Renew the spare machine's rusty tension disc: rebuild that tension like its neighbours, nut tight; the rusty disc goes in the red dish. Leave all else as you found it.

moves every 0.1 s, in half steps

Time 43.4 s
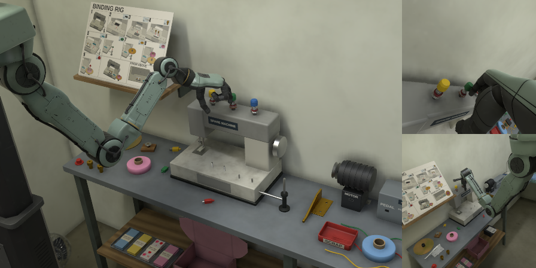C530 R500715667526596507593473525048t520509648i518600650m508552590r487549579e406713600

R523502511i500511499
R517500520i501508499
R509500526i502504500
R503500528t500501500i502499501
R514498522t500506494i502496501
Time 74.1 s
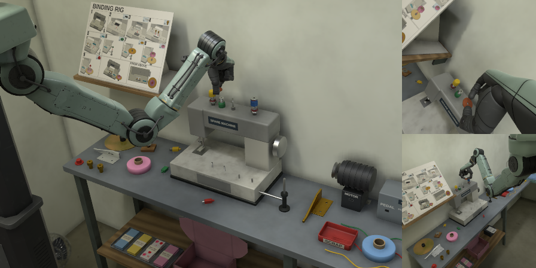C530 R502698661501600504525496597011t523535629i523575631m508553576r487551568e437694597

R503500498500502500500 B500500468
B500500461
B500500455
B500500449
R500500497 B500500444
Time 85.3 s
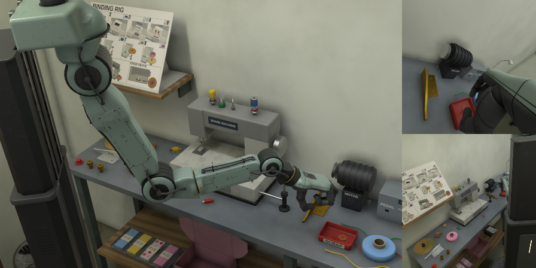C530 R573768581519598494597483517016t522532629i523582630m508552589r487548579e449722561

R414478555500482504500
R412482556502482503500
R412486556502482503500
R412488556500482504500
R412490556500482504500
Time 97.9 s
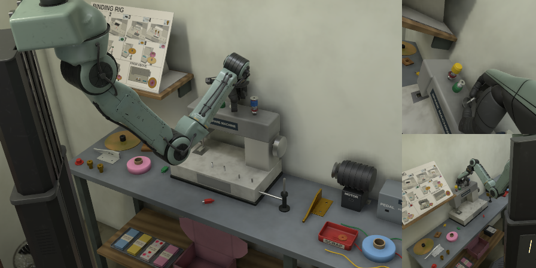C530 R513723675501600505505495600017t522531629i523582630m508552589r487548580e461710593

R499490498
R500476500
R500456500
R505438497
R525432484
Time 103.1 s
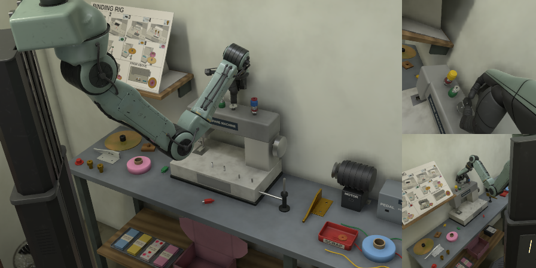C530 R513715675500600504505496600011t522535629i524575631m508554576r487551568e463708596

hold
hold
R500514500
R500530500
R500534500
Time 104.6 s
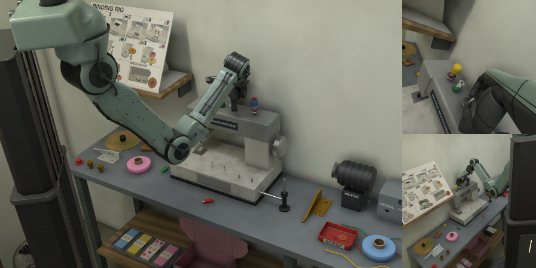C530 R513722675500600504505496600018t522531629i523582631m508553586r487548578e461710593

Rm500499505
hold
Rr500500501
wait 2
R500490500t500501500i500499500
R500478500t500503499i500497499m500500499r500500499
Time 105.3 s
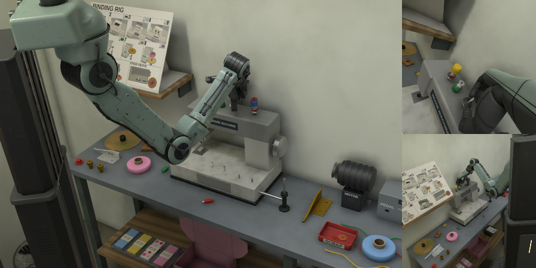C530 R513721675500600504505496600017t522531629i523581631m508552589r487548580e461710594

R500458500t500502500i500498500m500501500r500501500
R503442498t500501499i500498499
R525436484t500503499i501496499m500500498r500500498
R552442466t500499500i500499500m500500501r500499500
R571466455t500500501i500501501m500500501r500500501
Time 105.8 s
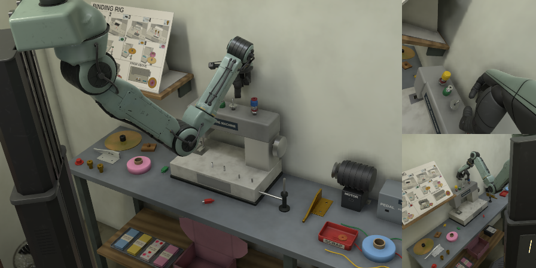C530 R519707672501600505505495600011t522534628i524577630m508552588r487548578e469704596

R577492453
R557508463i500501500
R532514480
R511510491
hold
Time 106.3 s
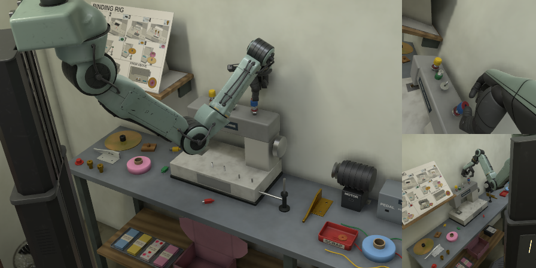C530 R532708663500600505505495600013t522534629i523579631m508553590r487549580e476701593

hold
hold
R500508500
R501514502
R501514502
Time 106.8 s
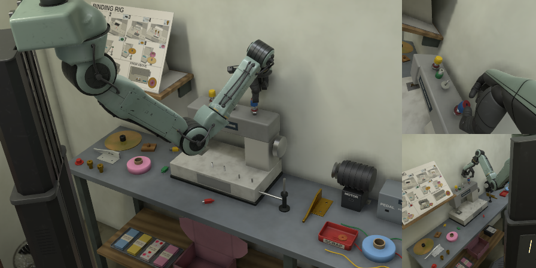C530 R532709663500600504505496600013t522534629i523579631m508553590r487549580e475702592

R500510500
R500506500
R500502500
hold
Rt500502500i500498500
Rt500505500i500495500
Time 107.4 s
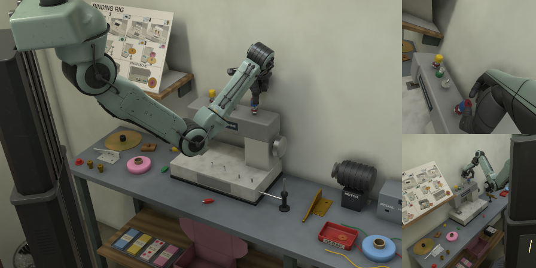C530 R532711664500600504505496600013t522534629i523579631m508553590r487549580e475702592

hold
Ri501495500
Ri501495500
Rt500501500i501495500
Rt500499499i500498499
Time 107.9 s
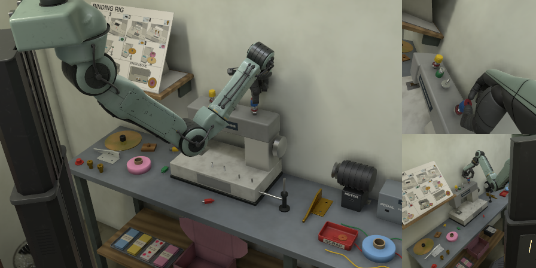C530 R532711664500600504505496600006t522538629i524572631m508553590r487549580e475702592

Rt500502498i500498498m500500498r500500497
Rm500500496r500500496
Rt501505498i501495498
Rt501506498m500500496r500500497
Ri501494498m500500496r500500497
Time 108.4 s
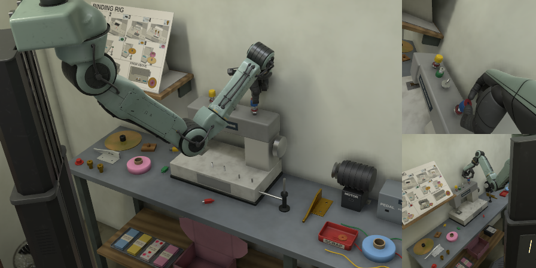C530 R532711664500600504505496600006t522537629i524572631m508553585r487549576e475702592

Rt501507498m500500496r500500497
Rt501507497i501493497m500500496r500501497
R500496500t501508497i501492497m500500497r500501497
R497490502
R478482514t501509496i502491496m500501498r500501498
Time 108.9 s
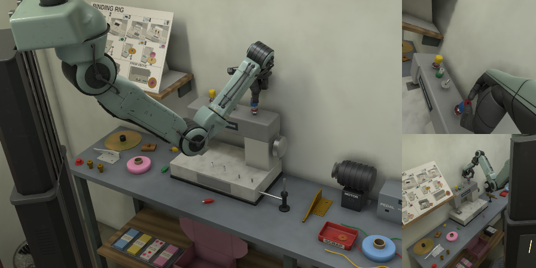C530 R532710664500600504505496600006t523537629i524572631m508553580r487550571e475702592

R457480529i502492496m500501497r500501498
R436490541t500506498i501494497r500501498
R425504546t500505498i500495497
R437520540
R459528525t501506498i501494497r499501499
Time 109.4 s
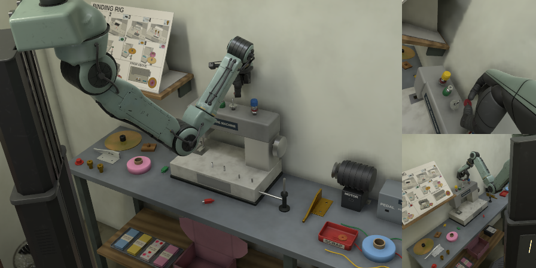C530 R516709674501600504505496600006t522537629i524572631m508554577r487551569e467705597

R481524511t501507497m500500499
R495514503t501505498i501495498
Rt500505498
Rm500500501
hold
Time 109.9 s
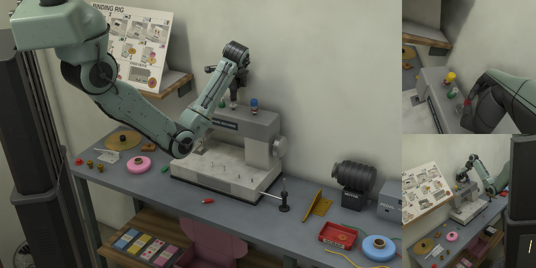C530 R513713676500600504505496600006t522537629i524572631m508554576r486552568e464707596

hold
R502502499
R500506500
R500510500
R500510500
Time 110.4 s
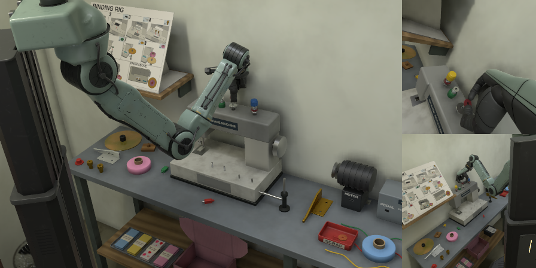C530 R513714676500600504505496600006t522537629i524571631m508554577r486552568e464707596

R500506500
hold
R500500500
hold
R500502500
R500514500
R500526500
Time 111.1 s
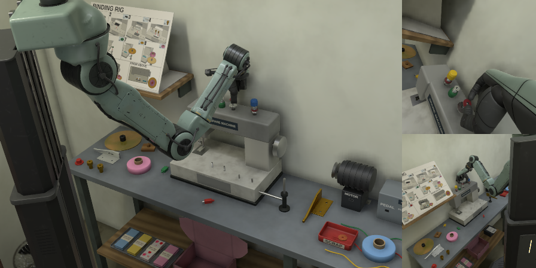C530 R513716676500600504505496600006t522537629i524571631m508554577r486552568e463708595

R500528500
R499524498t501504498i501497498
R499516498t500501499i500499499
R500504500t500499500i500501500
hold
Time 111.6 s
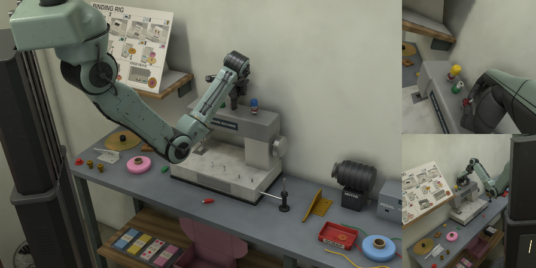C530 R513721676500600504505496600006t522537629i524572631m508554577r486552568e461709594

Rt500498500i500501500
R500500500t500497500i499505500m500499505r500498504
Rt500495500i499507499m500499507r501497507
Rt500497500m500500507r501497508
Rt500499500m500500507r500499506
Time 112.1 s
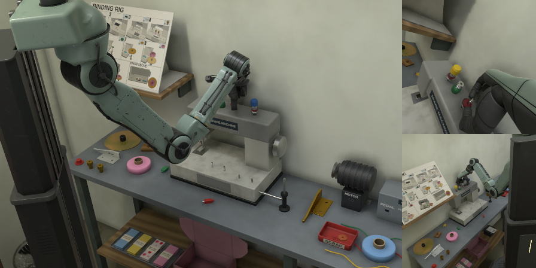C530 R513721676500600504505496600014t522532629i523578630m508553583r487549574e461709594

Rt500501500r500500505
Rm500499504r500500503
Rm500500502
Rr500500501
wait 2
R500490500
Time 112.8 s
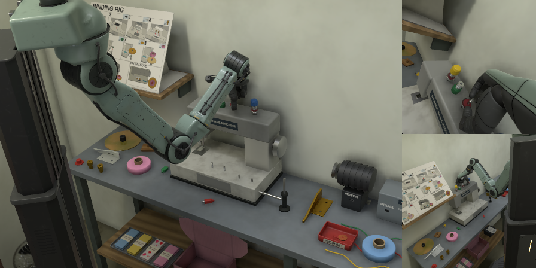C530 R513721676500600504505496600014t522533629i523579630m508553589r487549580e461709594

R500480500
R500462500
R495450503
R466458521500494500500
R440476540500488500500
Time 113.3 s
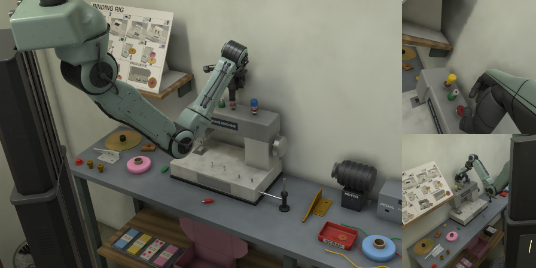C530 R510712678500600505504495600014t522533629i523579630m508553589r487549580e463707598

R449504536498488501500
R471526518498492501500
R490524506500496500500
hold
hold
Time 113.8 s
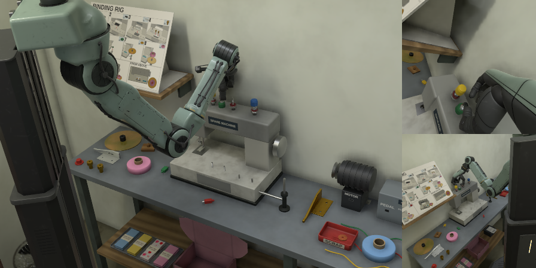C530 R503715683500600504497496600014t522533629i523579630m508553589r487549580e460708599

hold
R500518500
R500534500
R501530497
R499516498
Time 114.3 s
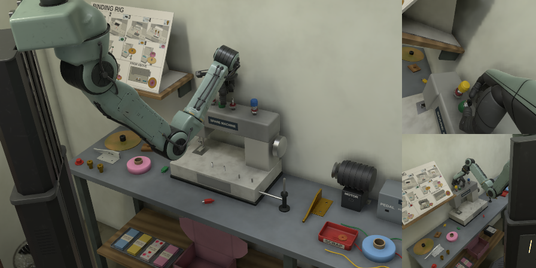C530 R503720683500600504497496600014t522533629i523579630m508553589r487549580e458709598

hold
hold
Rt500502500i500499500
Rt500505500i500495500
hold
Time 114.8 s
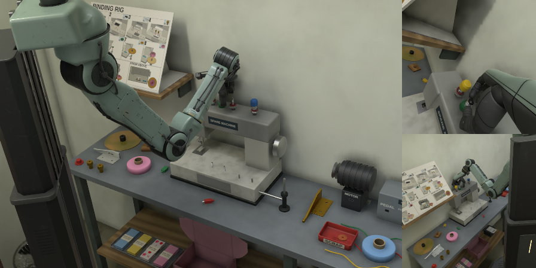C530 R503720683500600504497496600011t522535629i523578630m508553589r487549580e458709597

Ri501495500
R500500500i501495500
Rt500501500i501495500
Rt500502500i500495500
Rt500499500i499500500
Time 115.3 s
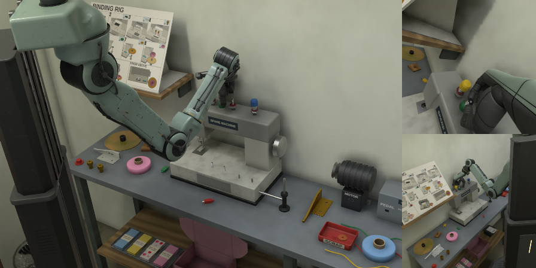C530 R503720683500600504497496600004t522538629i524571631m508553589r487549580e458709597

Rt500501498i500499498m500500499r500500499
Rt501503497i501497497m500500496r500500496
Rt501505498i501495498
Rt501505499i501495499m500500496r500500496
Rm500500496r500500497
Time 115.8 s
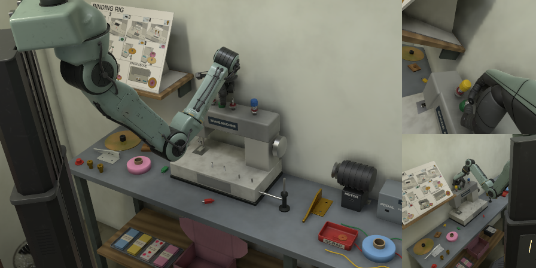C530 R503721683500600504497496600003t523539628i525570630m508553585r487549576e458709597

Rt500505498i501495498m500500496r500500497
Rt500506498i501494498m500500496r500501497
R500498500m500500496r500501497
R500490500
R500478500m500500497r500501497
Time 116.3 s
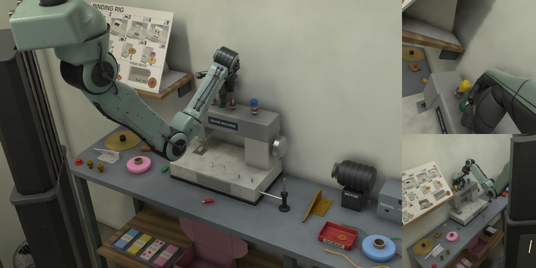C530 R503720683500600504497496600003t522539628i525569631m508553579r487550571e458709598

R500460500
R504446495m500501498r500501497
R528456480500506500500
R550478467501510502500
R550502467501510502500
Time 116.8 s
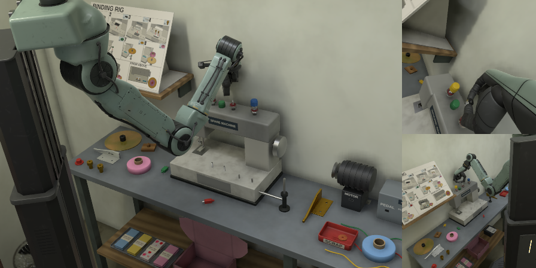C530 R508709679500600505501495600003t522539628i525569631m508554576r486551567e464706599

R537516477500510500500
R516518488
R503512496
R500506500
hold
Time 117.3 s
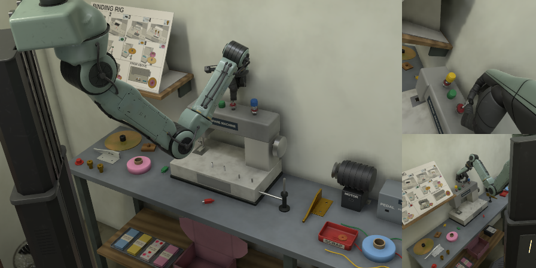C530 R513713676500600505505495600003t522539628i525569631m508554576r487551567e464707596

hold
hold
R498502501
R498506501
R497510499
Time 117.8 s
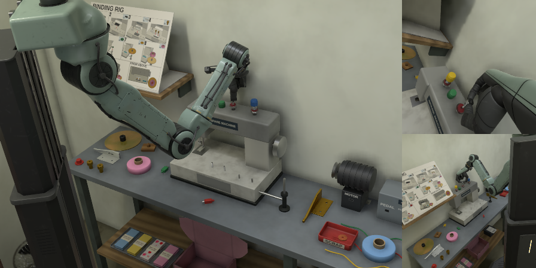C530 R513713676500600505505495600003t522539628i525569631m508554576r487551567e464707596

R499512498
hold
hold
hold
R500510500
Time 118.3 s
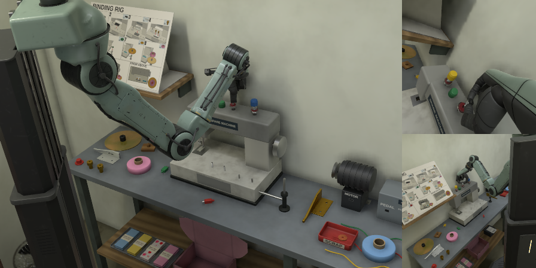C530 R513715676500600505505495600003t522539628i525569631m508554576r487551567e463708596

R500522500
R500526500
R500522500t501504499i500496498r500501500
R500512500t500501499i500498499r500501500
R500504500t500499500i500501500r500499500
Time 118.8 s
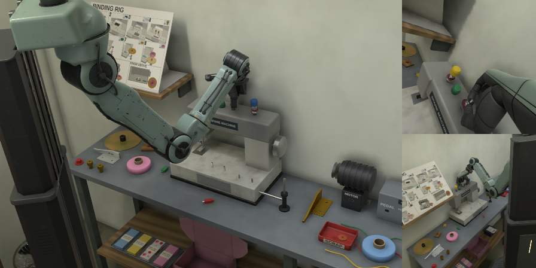C530 R513720676500600504505496600004t522539629i524569631m508554576r486552567e461709594

Rr500499500
Ri500501500
Rt500499500i500501500
Rt500497500i500503500
Rt500493500i499509500m500499504r500499504
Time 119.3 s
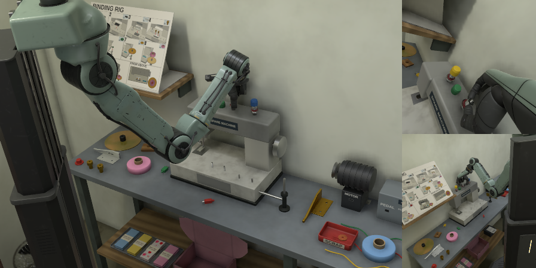C530 R513721676500600505505495600007t522537628i524572631m508554576r487551567e461709594

Rt500495500m500499508r500499506
Rt500498500i499505500m500498509r500497508
Rt500502500m500500507r500499507
Rm500500505r500500506
hold
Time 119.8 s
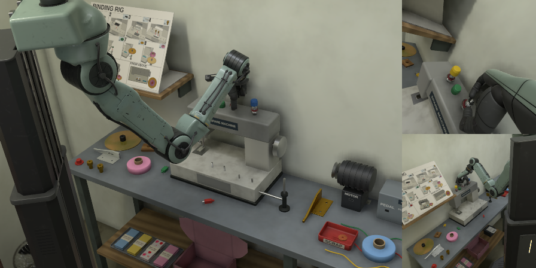C530 R513721676500600505505495600013t522533628i523580631m508552587r487548578e461709594

Rm500500502r500500502
hold
R500498500t501498500i500502499
R500492500t500495500i499504499
R500482500i499504500
R500466500t500497500
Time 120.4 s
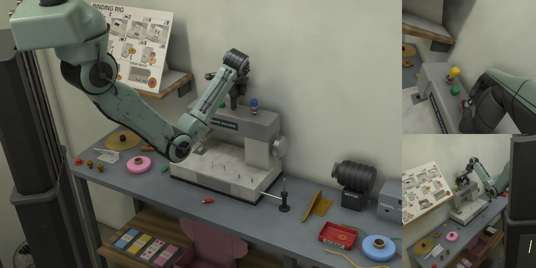C530 R513719676500600505505495600019t522530628i523583630m508552589r487548580e462709595

R495454503
R472456516500494500500
R450472530500488500500
R451510532498488501500
R464544525498492501500
